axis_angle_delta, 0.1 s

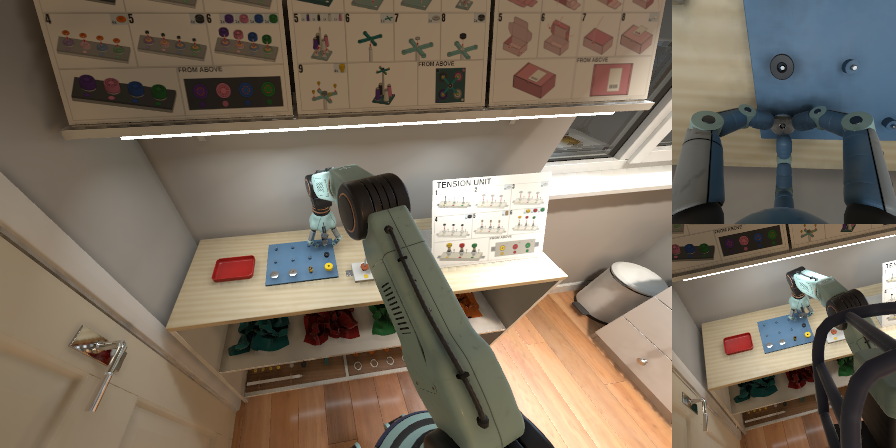R 624 -45 17, -4 -2 -100, 73 68 -4, 22, tips 0 -21 132, 15 9 132, -15 9 132. Base. Head -25 42. Camera 48 175 666, 67 -31 -67, -42 -91 0

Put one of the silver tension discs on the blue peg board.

position: 0.0 0.0 0.0; rotation: 0.34 -0.94 -0.02 0.1; gripper: 0.7; thumb: 0.0 0.3 -0.2; index: -0.3 -0.2 -0.2; middle: 0.2 -0.2 -0.1
base: 0.0 0.0 0.0
